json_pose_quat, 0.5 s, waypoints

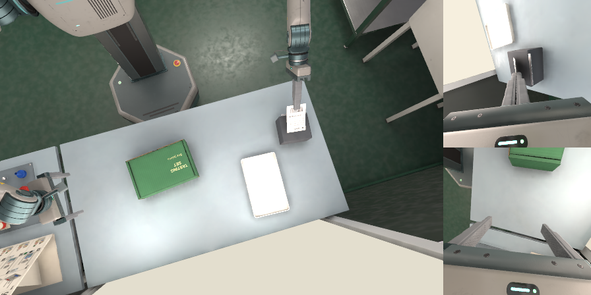R 641 -298 198, -10 0 -99, 99 3 -10, 128. L 603 584 139, 75 -15 -64, -63 12 -77, 0. Base. Camera 798 203 1132, -14 5 -99, 34 94 0
{"right": {"position": [0.641, -0.298, 0.198], "rotation": [0.036, -0.696, -0.716, 0.036], "gripper": 0.128}, "left": {"position": [0.603, 0.584, 0.139], "rotation": [0.266, -0.578, 0.699, -0.328], "gripper": 0.000}, "base": [0.000, 0.000, 0.000]}

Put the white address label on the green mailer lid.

{"right": {"position": [0.641, -0.299, 0.198], "rotation": [0.037, -0.697, -0.716, 0.035]}, "left": {"position": [0.606, 0.476, 0.199], "rotation": [0.266, -0.577, 0.700, -0.325]}, "base": [0.000, 0.000, 0.001]}
